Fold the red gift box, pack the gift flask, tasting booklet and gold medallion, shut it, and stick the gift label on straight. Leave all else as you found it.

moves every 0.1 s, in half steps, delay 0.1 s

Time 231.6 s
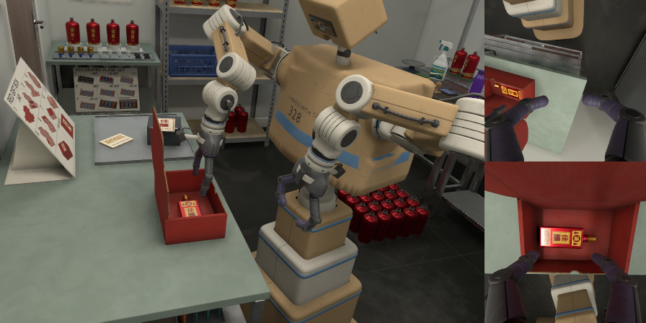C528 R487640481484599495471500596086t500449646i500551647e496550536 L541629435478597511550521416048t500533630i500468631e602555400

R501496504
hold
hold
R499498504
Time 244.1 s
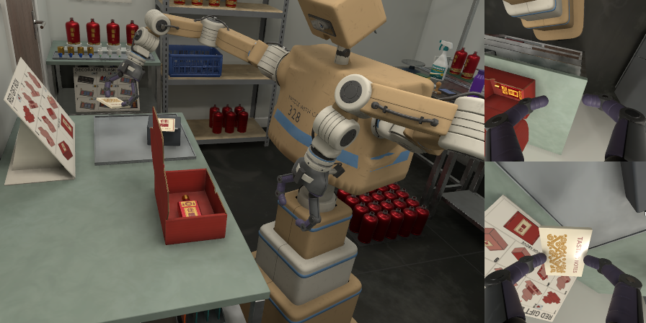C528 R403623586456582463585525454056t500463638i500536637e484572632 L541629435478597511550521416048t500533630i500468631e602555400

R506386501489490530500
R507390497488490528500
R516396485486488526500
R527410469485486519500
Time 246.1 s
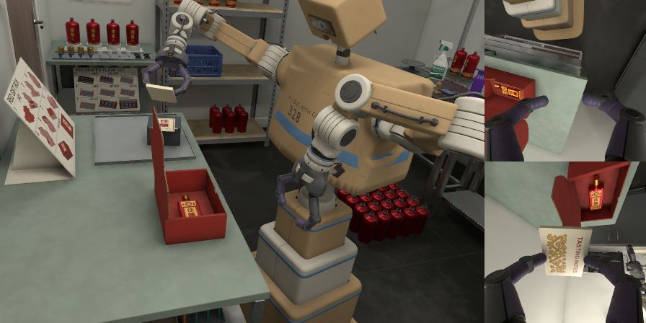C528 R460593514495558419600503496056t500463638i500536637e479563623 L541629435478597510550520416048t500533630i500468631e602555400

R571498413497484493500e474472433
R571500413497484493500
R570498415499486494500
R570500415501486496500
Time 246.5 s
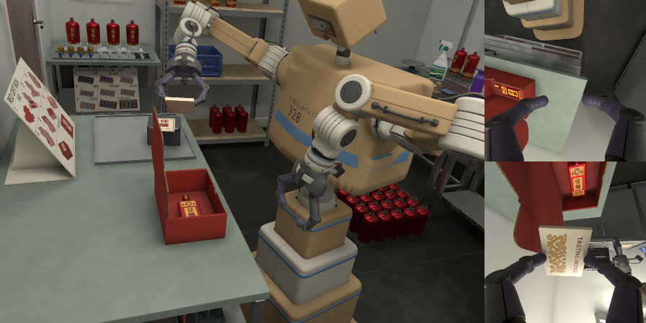C528 R475593495507558419600498507056t500463638i500536637e474557607 L541629435478597510550520416048t500533630i500468631e602555400

R570508417503486497500
R564520422507486497500e493480402
R545550444520488502500
R523580472533490509500
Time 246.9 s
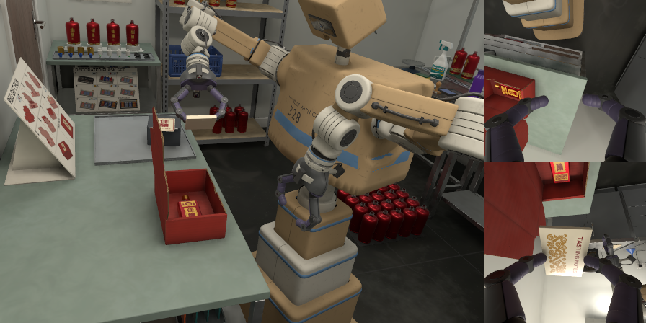C528 R487598479515564425598496517056t500463638i500536637e472553588 L541629435478597510550521416048t500533630i500468631e602555400

R510602490540490513500
R503606497544490516500
R500606500544492516500
R502606498544492514500
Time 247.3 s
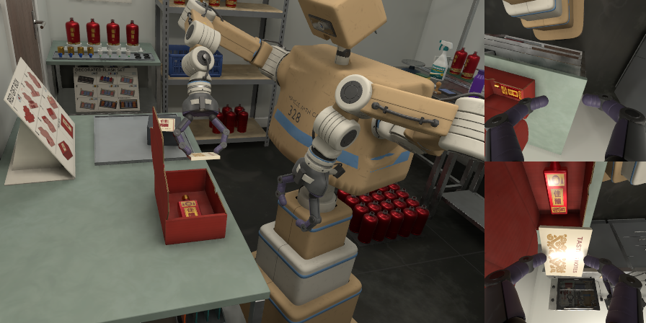C528 R488622477513585449597499524056t500463638i500536637e474552568 L541629435478597510550521416048t500533630i500468631e602555400

R502604498544492514500e539512390
R502598500540492515500e547518392
R502562502524496512500
R502520502
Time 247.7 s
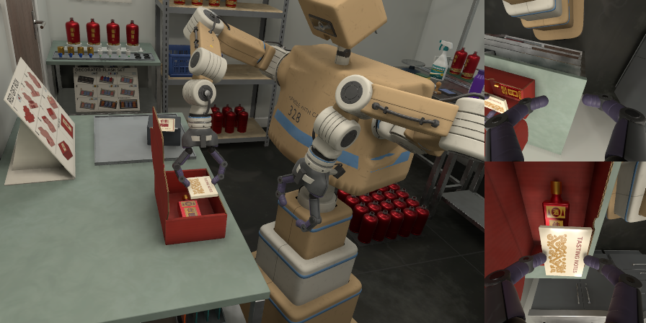C528 R488642477508596475596500529056t500463638i500536637e482555548 L541629434478597511550521416048t500533630i500468631e602555400

R499498504502500502500
hold
hold
hold
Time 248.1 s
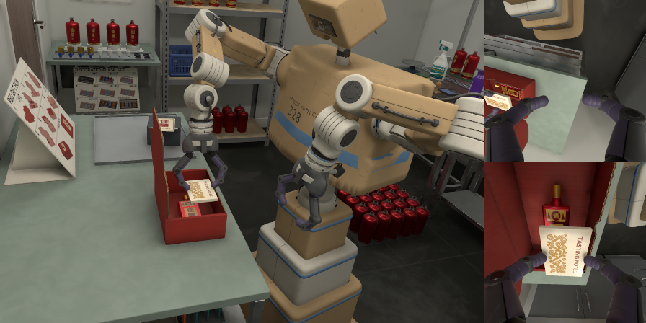C528 R488642477507597476596500529056t500463638i500536637e482555547 L541629435478597511549521416048t500533630i500468631e602555400

hold
R499498506 L501496504
R496498507 L501496506
hold
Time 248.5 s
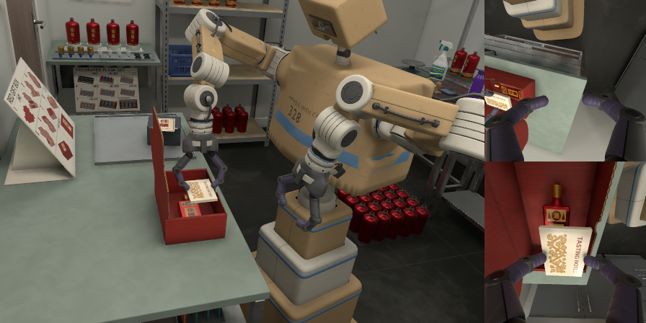C528 R488642478507597475596501529056t500463638i500536637e482555548 L541629435478597511550521416048t500533630i500468631e602555400

hold
hold
R487526501i500483496
R474554498
R480568500
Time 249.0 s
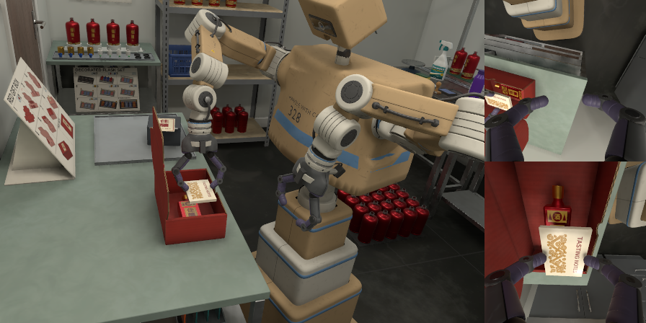C528 R486646478507597476596500529056t500463638i500536637e481559547 L541629435477597511550521416048t500533630i500468631e602555400

R493566503
R501548504
R502528502
R502512502
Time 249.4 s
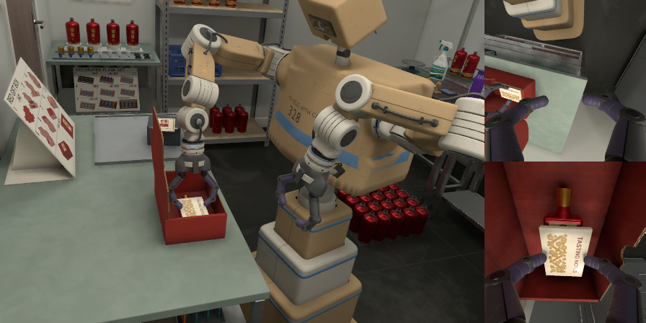C528 R484658477507597476596500529056t500463638i500536637e480566545 L541629435478597511550521416048t500533630i500468631e602555400

hold
hold
hold
hold
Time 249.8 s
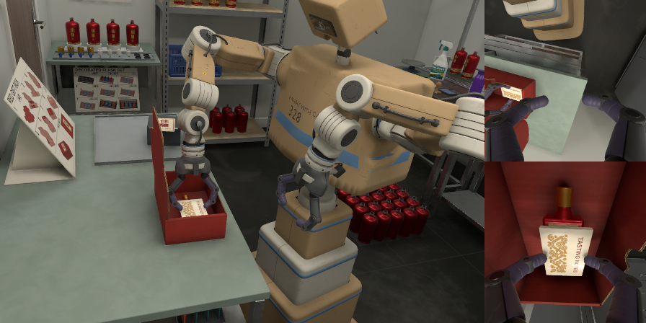C528 R484659477507597475596501529056t500464637i500537637e480566545 L541629435478597511550521416048t500533630i500468631e602555400

R501504504t500507498i500490498
R501502504t500499500i500499500
R501500504t500498503i500502503
R501492504t500497506i500504507
R503466505t500496507i500505508
R507438506498502498500
R517412508493502496500t500498502i500501502e499446531
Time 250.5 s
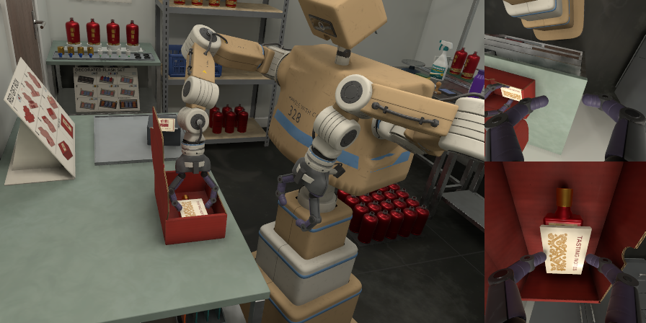C528 R484654477507597475596501529065t500460643i500542644e480562547 L541629435478597511550521416048t500533630i500468631e602555400

R524394512485502495500i500501500
R518386512471504492500t500498500i500501500
R506386510460508487500t500497500
R501386506456508484500
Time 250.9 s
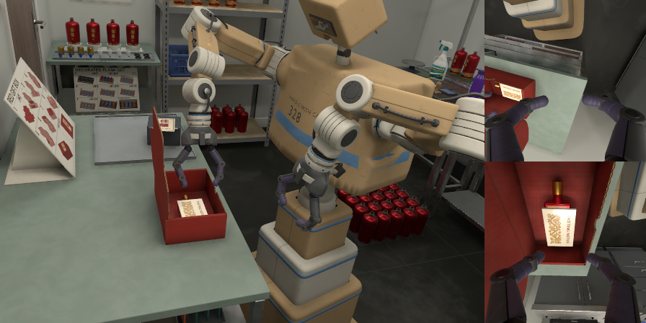C528 R488632478510591460597501526068t500458644i500543645e475553563 L541629435477597511549521416048t500533630i500468631e602555400

R499386506456506484500
R501386506454506484500e483504597
R501386506454508484500
R501386506454508486500
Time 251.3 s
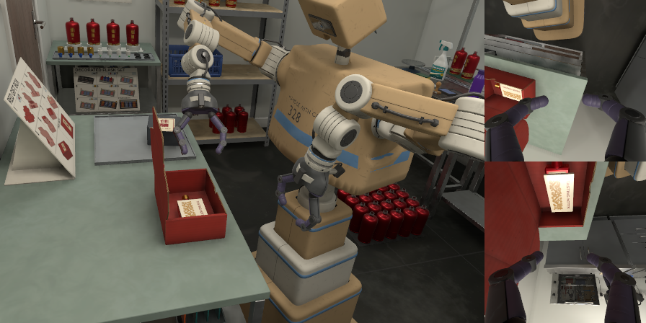C528 R487608479515572432598499520070t500457644i500543645e472553584 L541629435478597511550521416048t500533630i500468631e602555400

R496392509456508486500
R475412527463510492500 L500498502
R455434547472512498500
R436464566483514502500e512522583
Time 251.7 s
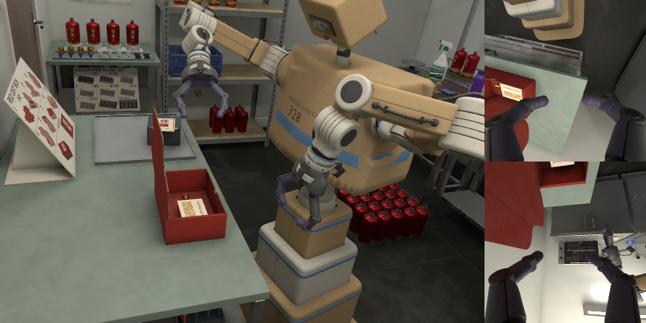C528 R484587482513548413599497514070t500456644i500543645e471558601 L541629435478597511550521416048t500533630i500468631e602555400

R425486578492516507500
R423498581498516510500
R423498581500516510500
R424498582500516510500
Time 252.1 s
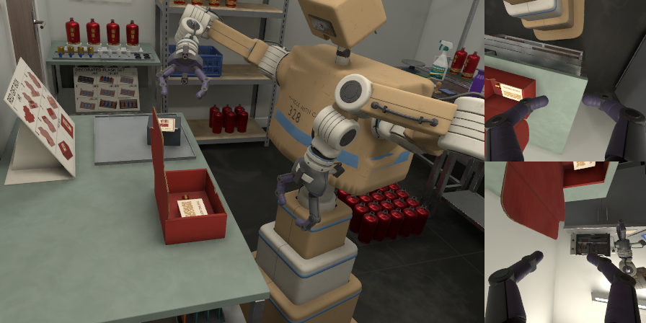C528 R468584499501543410600503502070t500456644i500543645e476563618 L541629435478597511550521416048t500533630i500468631e602555400

R430498585501516513500
R434498592503514513500
R441496598503516513500
R449496599505516513500
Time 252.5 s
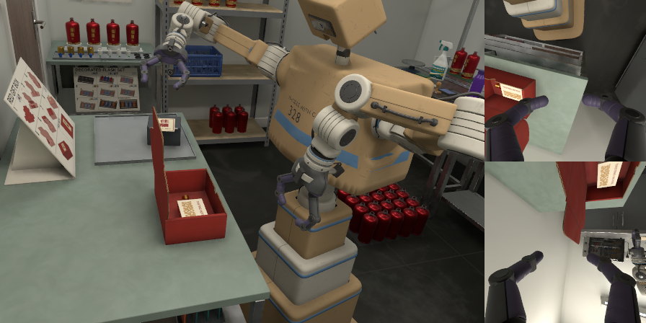C528 R452584518487544411599511491070t500456644i500543645e483570631 L541629435478597511550521416048t500533630i500468631e602555400

R455498601507514516500
R459496602509514516500
R462496604509514516500
R464496607509514514500
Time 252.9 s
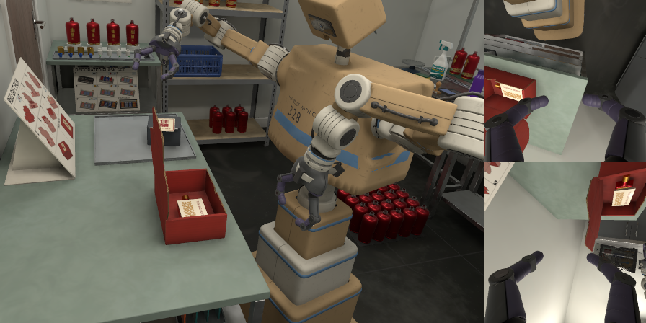C528 R442584540473545415596523481070t500456644i500543645e492576641 L541629435478597511550521416048t500533630i500468631e602555400

R464498605509514514500
R464496605509514516500
R465496603509514516500
R470496606509516514500e521526515 Le498500500
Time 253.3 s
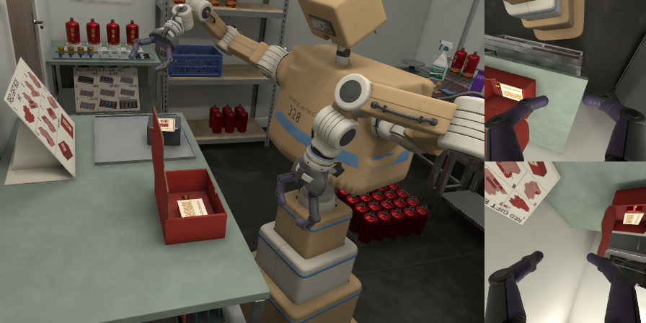C528 R434584563460545421590534474070t500456644i500543645e499582647 L541629435478597511550521416048t500533630i500468631e602555400

R480496610509516514500
R492494611510516512500
R504496612512516511500e534510520
R519496607512516511500e544508522
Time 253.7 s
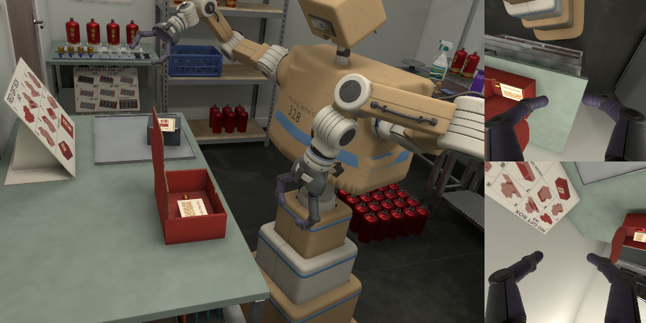C528 R430584587447545428583544466070t500456644i500543645e506588651 L541629435478597511550521416048t500533630i500468631e602555400

R529496607510516508500e556504525
R538494607511516507500e570494526
R542496606511516507500e578486528
R545494602511514507500e583480523
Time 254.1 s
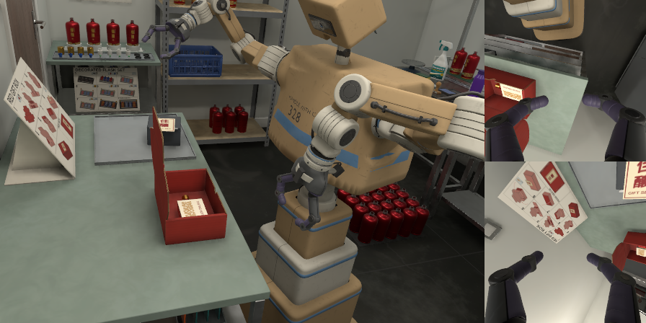C528 R436584610436547439576552461070t500456644i500543645e520588656 L541629435478597511550521416048t500533630i500468631e602555400

R545498602511514505500e591470516
R542510597510516500500e594464511
R536528586512514494500e585458505
R522560556511512480500e556450498
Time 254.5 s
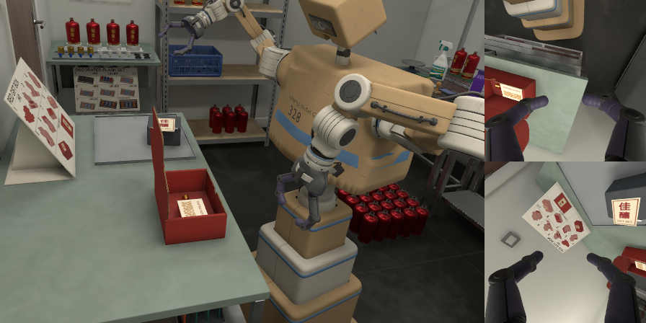C528 R445586631430550450571556457070t500456644i500543645e539581658 L541629435478597510550521416048t500533630i500468631e602555400

R511590525509510467500e522448495
R503606505509510459500e491460496
R502606498509508459500e466480498
R502610498509508459500
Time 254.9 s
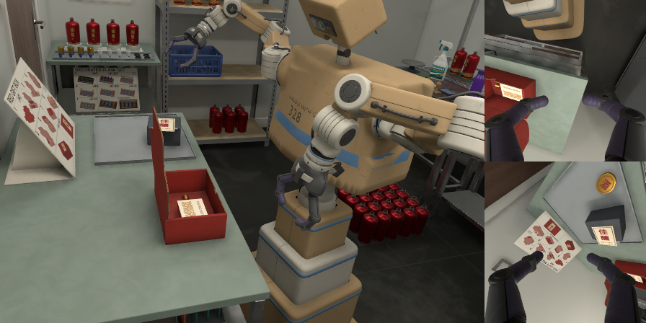C528 R447606637441569458580540455070t500456644i500543645e539573658 L541629435478597510550521416048t500533630i500468631e602555400

R502608500509508459500
R500608498510508457500
R500608498512508457500e420482484
R498612498512508457500e412496480
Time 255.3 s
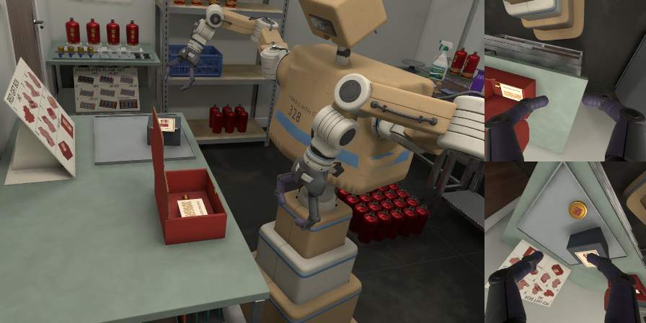C528 R447631637463586465586517452070t500456644i500543645e525570656 L541629435478597510550520416048t500533630i500468631e602555400

R500604498509508461500
R502560498505506477500
R504520499
hold
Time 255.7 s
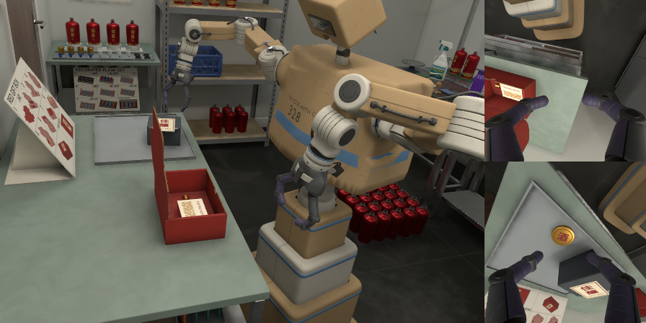C528 R447649637483594470586500449070t500456644i500543645e513572653 L540629435478597510550520416048t500533630i500468631e602555400

R504494499502500500500
hold
hold
hold
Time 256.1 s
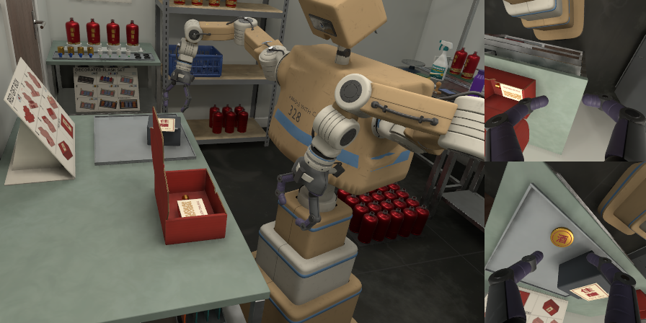C528 R447649637483594471586500449070t500456644i500543645e513572653 L541629435478597510550521416048t500533630i500468631e602555400

hold
R502494498 L505498497
L505498497
L505498497
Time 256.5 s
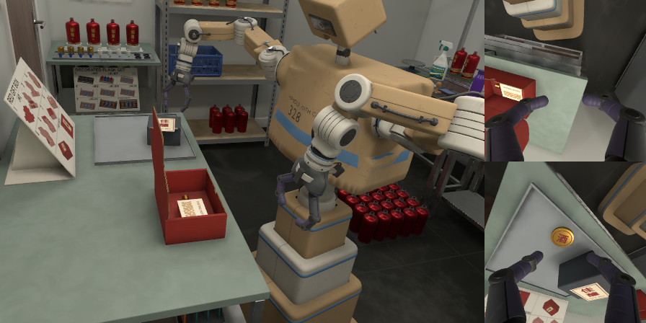C528 R447648637483594471586500449070t500456644i500543645e513572653 L541629435478597510550521416048t500533630i500468631e602555400

R502496498
hold
hold
R497528495t500505494i500495494
R490560492t500507500i500490499
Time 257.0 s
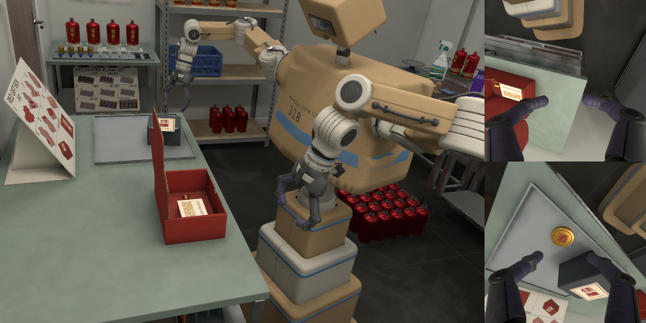C528 R447649636482594471586500449069t500457644i500542645e512573653 L541629435478597510550521416048t500533630i500468631e603555400

R487572493t500502498i500497495
R489568493t500503499i500497500 L502498500
R495554495t500510497i500486496
R500534498t500500497i500502499
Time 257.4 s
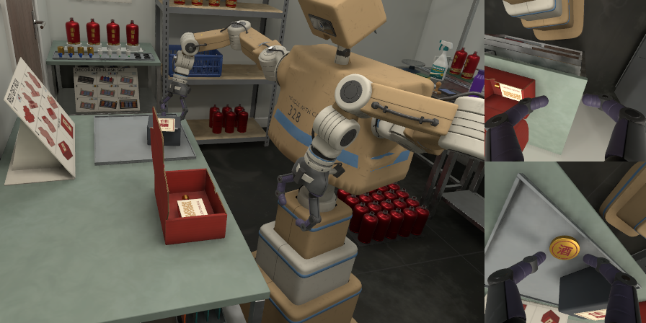C528 R444664635483594470586499449056t500463641i500535641e507577651 L541629435478597510550521416048t500533630i500468631e602555400

R502516500t500502500i500496498
Rt500498502i500499500
Rt500499501i500498499
hold
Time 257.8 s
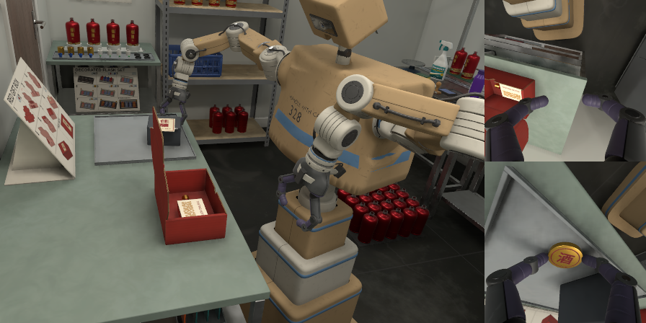C528 R444666635481594471586501449051t500466639i500533640e507577651 L541629435477597511550521416048t500533630i500468631e602555400

hold
Rt500501500i500496498
Rt500497501i500501499
L499496504
Rt500495501i500503500
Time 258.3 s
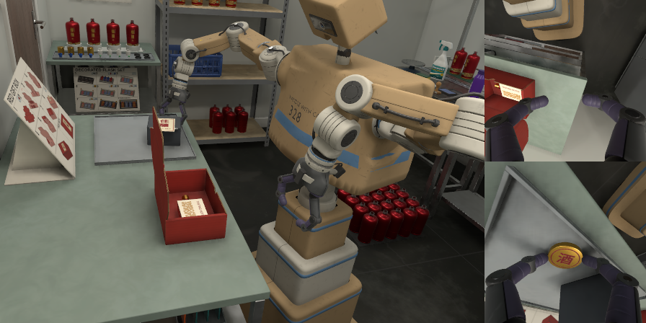C528 R443667635481594471586502449052t500466638i500534638e507577651 L541629435478597511550521416048t500533630i500468631e602555400

Rt500497500i500503501
hold
hold
R504508499t500501500i500497498
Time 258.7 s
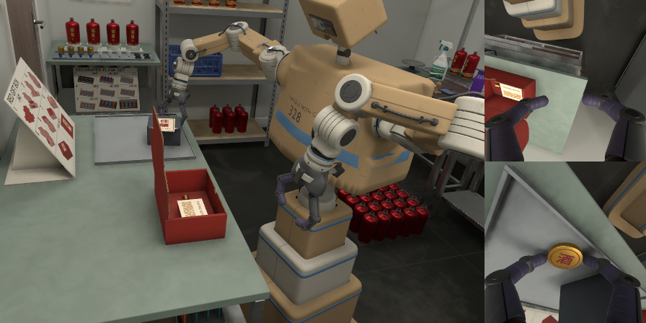C528 R443667635482594471586501449053t500464637i500534637e507578651 L541629435478597511550521416048t500533630i500468631e602555400

R504512499t500506499i500491496
R503516497t500507499i500489496
R505516497t500507498i500490496 L502498500
Rt500504500i500495498
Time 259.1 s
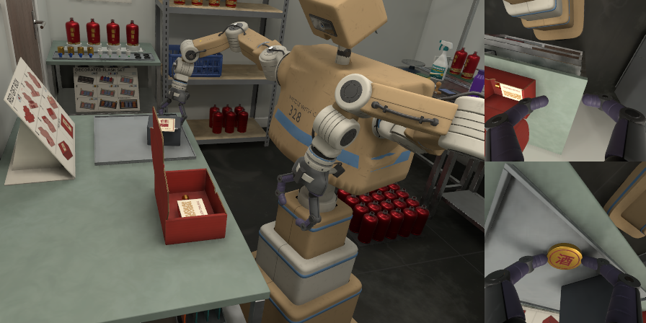C528 R443668635481594471586502449049t500466635i500531635e506578651 L541629435478597511550521416048t500533630i500468631e602555400

R507512497t500503500i500497499
R507510497
R507508497t500505499i500496498
hold
hold
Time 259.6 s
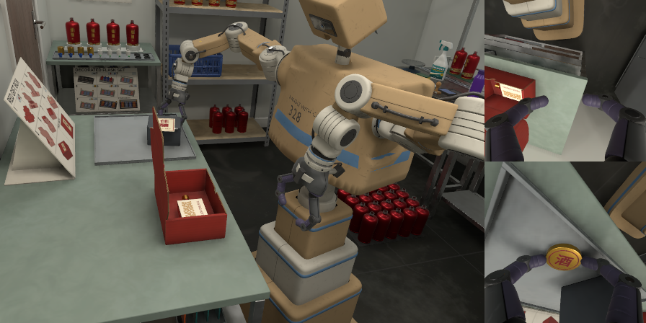C528 R443668635481594471586502449050t500464633i500531633e506578651 L541629435478597511550521416048t500533630i500468631e602555400

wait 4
L502498498
hold
hold
hold
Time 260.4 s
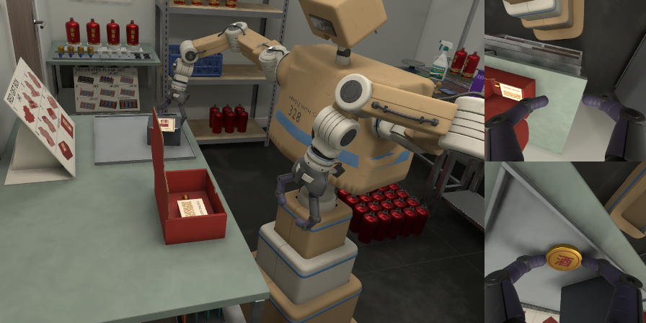C528 R443668634481594471586501449050t500464633i500531633e506578651 L541629435478597510550521416048t500533630i500468631e602555400

R507502497
hold
R507500497t500505499i500496498
R507498497
R507496497
R507494497t500505499
Rt500507496i500495497
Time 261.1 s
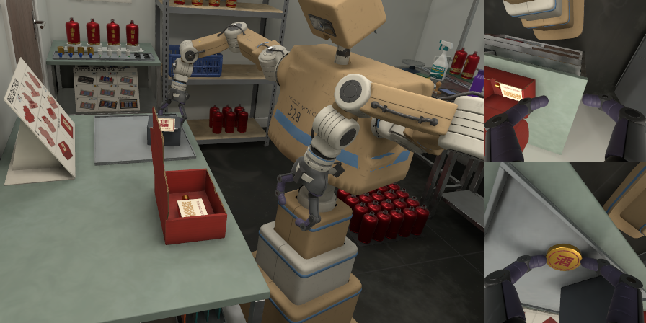C528 R443668634482594471586500449048t500465633i500530631e506578651 L541629435478597510550520416048t500533630i500468631e602555400

R504494499
R502494498i500495498
R502492498i500493498
R502488498t500505499i500492498
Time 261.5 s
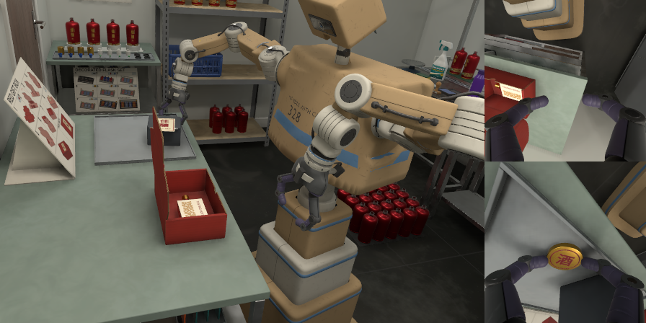C528 R443667634483594471586500449047t500467630i500531631e506578651 L541629435478597510550520416048t500533630i500468631e602555400

R502484500i500491497
R502482500
R502482498t500507498i500489496
R502486498
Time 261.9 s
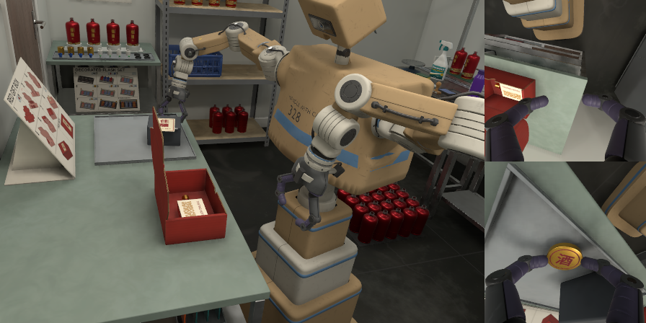C528 R443665634483594471586500449047t500467631i500530631e507577651 L541629435478597510550520416048t500533630i500468631e602555400

Rt500508497i500488495
hold
Rt500509497i500486495
hold
Rt500510496i500484494
R504496499
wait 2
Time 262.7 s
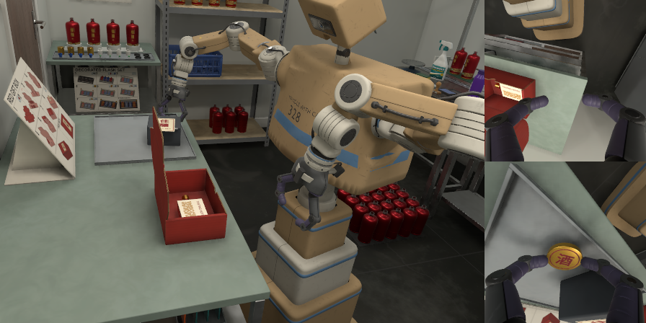C528 R443664634483594471586500449047t500467631i500530631e507577651 L541629435478597510550521416048t500533630i500468631e602555400

hold
R504454501496500509500
R504412501494500517500e551478520
R506388501493500523500e561476520
R506386499493500523500e558476515
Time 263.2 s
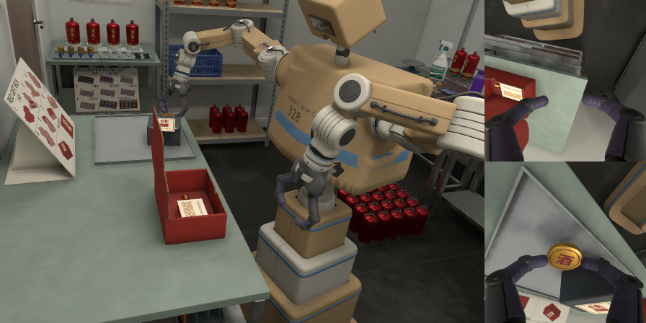C528 R443653634475592469586506449047t500467631i500530631e516573654 L541629435478597510550520416048t500533630i500468631e602555400

R504386499491500523500e557480513
R504388499491498523500
R502384500490498525500
R505390497491500523500
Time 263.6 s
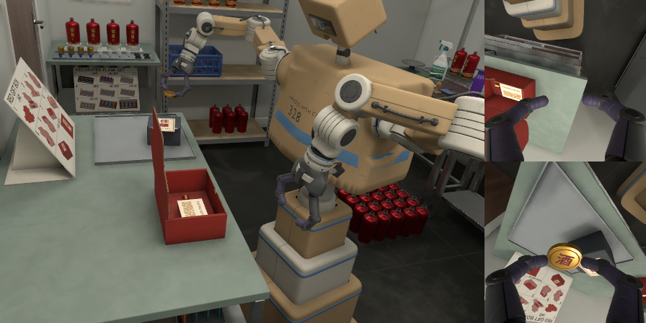C528 R444629634460584464584518448047t500467631i500530631e528569656 L541629435478597510550520416048t500533630i500468631e602555400

R507398477490500518500
R508416453489498512500
R509450424487496503500
R512478400485496495500
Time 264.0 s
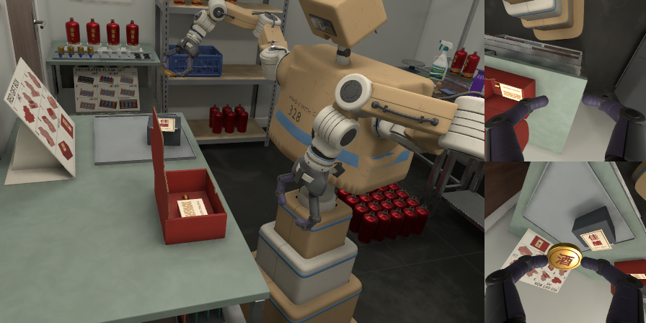C528 R444610627451576458581524447047t500467631i500530631e533567656 L541629435478597510550520416048t500533630i500468631e602555400

R512492390486496491500e470528504
R515496389486496491500
R514496390486496491500
R516498391488496491500
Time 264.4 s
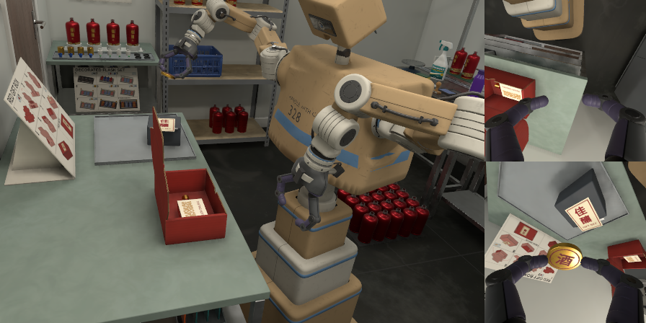C528 R446609604456574450584513447047t500467631i500530631e526572656 L541629435478597510550520416048t500533630i500468631e602555400

R520496392488496489500
R524496393488496489500
R529496390490496488500
R534496393492496488500
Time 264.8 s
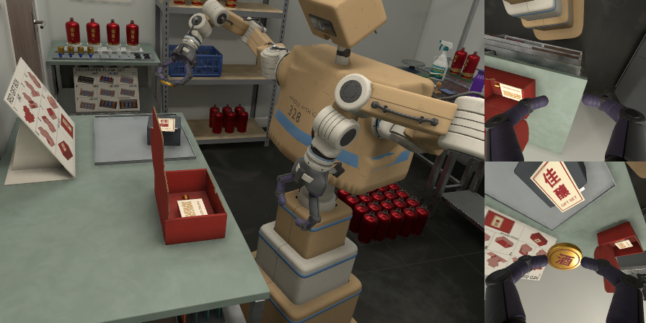C528 R450609581463573443585503448047t500467631i500530631e514574654 L541629435478597510550520416048t500533630i500468631e602555400

R538496396493496486500
R542496395495496487500
R541496397495496487500
R543496397495496487500
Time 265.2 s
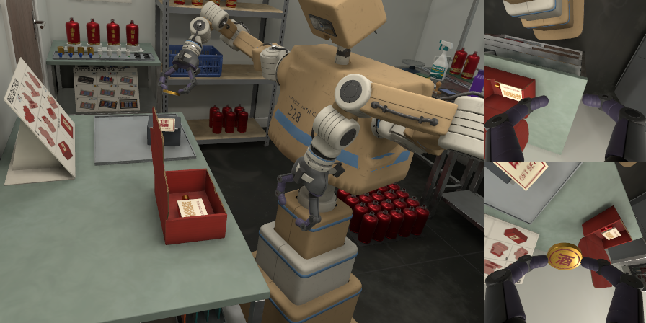C528 R458609558472574439586492450047t500467631i500530631e495579644 L541629435478597510550520416048t500533630i500468631e602555400

R543496397495496485500e407510414 Le498500502
R543496397497496487500e423490413
R543496397496496489500e438476410 L504498501
R543496399498498491500e447466408 Le498502500
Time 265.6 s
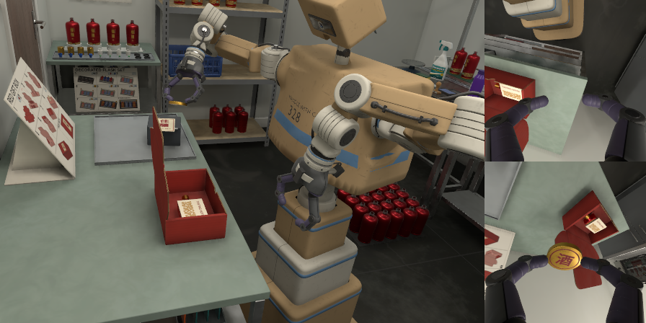C528 R466609536481575436586482453046t500467631i500530631e477578625 L541629435478597510550520416048t500533630i500468631e602554400

R543498397498498491500e457458406
R541498398499498494500e466454402
R541492398499500496500e475448400
R541496397499500496500e481458391
